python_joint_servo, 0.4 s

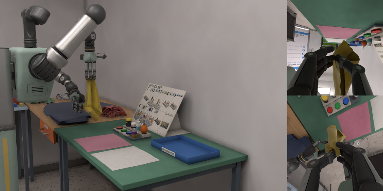R joints 138 12 -101 111 -71 43 -57, 390 16 350, 0 0 -100, -35 -94 0, 0, tips 0 -2 140, 23 11 147, 0 14 149, -23 11 146. L joints 89 75 -120 131 -15 23 -37, 363 88 151, -1 -91 -42, 100 -1 1, 0, tips 0 9 144, 23 -11 147, 0 -8 141, -23 -12 146. Torso joints 717. Base. Camera -323 -1808 566, 50 85 -17, 86 -51 0
right.servo_j([2.407, 0.201, -1.754, 1.938, -1.234, 0.750, -0.996])
right.gripper.move(0.000)
right.move_thumb(0.000, -0.002, 0.140)
right.move_index(0.023, 0.011, 0.147)
right.move_middle(0.000, 0.014, 0.149)
right.move_ring(-0.023, 0.011, 0.146)
left.servo_j([1.560, 1.302, -2.097, 2.286, -0.270, 0.394, -0.652])
left.gripper.move(0.000)
left.move_thumb(0.000, 0.009, 0.144)
left.move_index(0.023, -0.011, 0.147)
left.move_middle(0.000, -0.008, 0.141)
left.move_ring(-0.023, -0.012, 0.146)
torso.move(0.717)
base.move(0.000, 0.000, 0.000)

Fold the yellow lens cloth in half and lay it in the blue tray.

right.move_thumb(0.000, 0.002, 0.139)
right.move_middle(0.000, 0.002, 0.145)
right.move_ring(-0.023, 0.010, 0.147)
left.gripper.move(0.007)
left.move_thumb(0.000, 0.018, 0.145)
left.move_index(0.023, -0.015, 0.147)
left.move_middle(0.000, -0.017, 0.148)
left.move_ring(-0.023, -0.015, 0.146)
